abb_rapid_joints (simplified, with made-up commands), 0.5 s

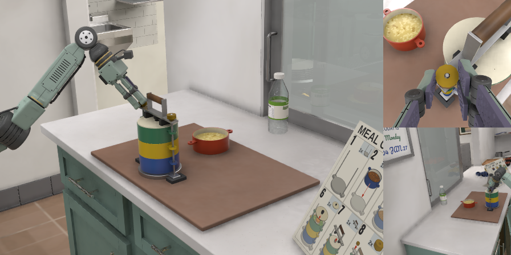R joints 34 113 -51 63 -108 101 29, 884 -26 1259, 63 -2 -77, -3 -100 0, 25. Torso joints 618. Base. Camera 1318 -1709 1819, -15 92 -36, 99 15 -3
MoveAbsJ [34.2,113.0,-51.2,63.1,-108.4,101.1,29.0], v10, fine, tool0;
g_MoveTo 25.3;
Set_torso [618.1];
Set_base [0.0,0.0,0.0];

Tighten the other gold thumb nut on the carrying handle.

MoveAbsJ [28.6,116.7,-57.8,59.3,-115.6,106.6,46.8], v60, fine, tool0;
g_MoveTo 0.5;
Set_base [0.1,-0.1,0.0];
